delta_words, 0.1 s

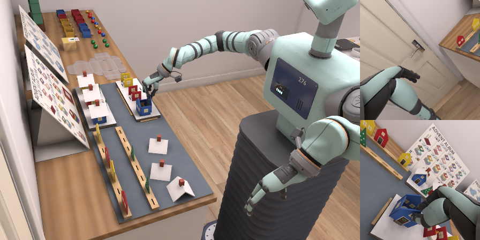R -73 750 1144, -8 100 -2, -97 -8 -23, 0, tips 13 31 104, 15 43 105, 6 37 54. L 239 564 459, 0 100 0, 91 0 42, 81, tips 13 10 103, 18 -89 104, 3 -90 105. Base. Camera 849, 5 60 80, 100 -8 0

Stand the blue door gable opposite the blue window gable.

R down 6t501507498i500494498m500500500 L right 0 tipaway 0 B500500500
